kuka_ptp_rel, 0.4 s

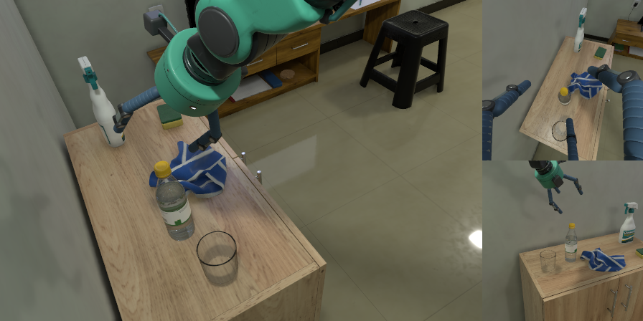R joints -68 10 34 83 0 11 141, 367 843 1150, 25 63 -73, 90 14 42, 128. Torso joints 143. Camera -75 538 1532, 68 26 -69, 28 -96 -8

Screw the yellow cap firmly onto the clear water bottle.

PTP_REL {A1 -0.10, A2 -1.29, A3 0.75, A4 1.46, A5 -1.40, A6 -2.57, A7 1.28}
